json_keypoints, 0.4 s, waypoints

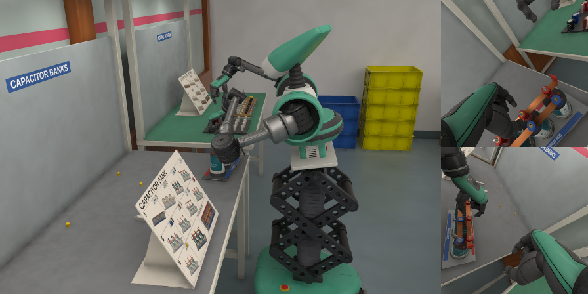R 448 -278 281, 1 1 -100, 76 64 2, 17, tips 15 25 124, 15 69 126, 6 44 74, -10 40 66, -21 39 59. L 412 -66 181, -1 -1 -100, -94 34 0, 16, tips 14 -25 124, 15 -69 126, 6 -43 74, -10 -40 66, -21 -39 60. Base. Camera 85 1673 784, 17 -92 -36, -98 -17 -3
{"right": {"points": [446.6, -279.3, 401.3, 434.3, -289.6, 281.0, 462.3, -265.9, 281.7], "thumb": [15.0, 24.7, 124.4], "index": [15.3, 68.9, 125.7], "middle": [6.4, 43.9, 73.8], "ring": [-10.0, 40.0, 65.9], "little": [-21.1, 39.4, 59.2]}, "left": {"points": [412.6, -65.0, 301.3, 394.9, -59.9, 181.4, 428.9, -72.3, 181.3], "thumb": [14.5, -24.9, 124.3], "index": [15.0, -69.0, 125.7], "middle": [6.0, -43.3, 74.1], "ring": [-10.3, -39.9, 66.4], "little": [-21.4, -39.0, 59.6]}, "base": [0.0, 0.0, 0.000]}

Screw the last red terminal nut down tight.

{"right": {"points": [446.6, -279.3, 401.3, 434.2, -289.7, 281.0, 462.4, -265.9, 281.7], "thumb": [15.3, 24.3, 124.4], "index": [15.1, 68.4, 125.8], "middle": [6.1, 44.1, 73.7], "ring": [-10.0, 39.9, 65.8], "little": [-21.6, 40.2, 59.1]}, "left": {"points": [412.5, -65.0, 301.2, 361.2, -47.7, 181.4, 462.5, -84.6, 181.1], "thumb": [15.3, 10.5, 123.6], "index": [21.7, -104.1, 124.8], "middle": [4.8, -91.4, 125.4], "ring": [-10.4, -40.0, 66.6], "little": [-21.1, -38.9, 59.6]}, "base": [0.0, -0.1, 0.000]}
